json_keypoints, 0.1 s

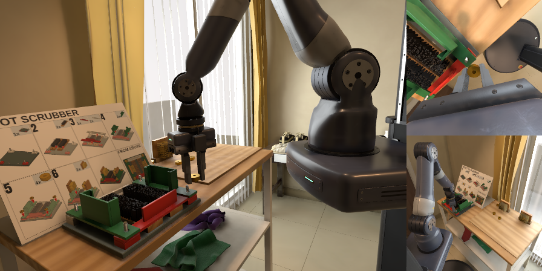R 421 -21 84, 0 0 -100, -89 -45 1, 27. Base. Camera 417 587 314, -4 -98 -20, -100 5 -6
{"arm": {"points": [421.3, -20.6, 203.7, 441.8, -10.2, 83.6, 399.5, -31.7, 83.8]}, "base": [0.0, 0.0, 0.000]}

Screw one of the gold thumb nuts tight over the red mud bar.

{"arm": {"points": [422.8, -15.3, 201.3, 431.3, -10.5, 81.3, 413.3, -19.6, 81.3]}, "base": [0.0, 0.1, 0.000]}
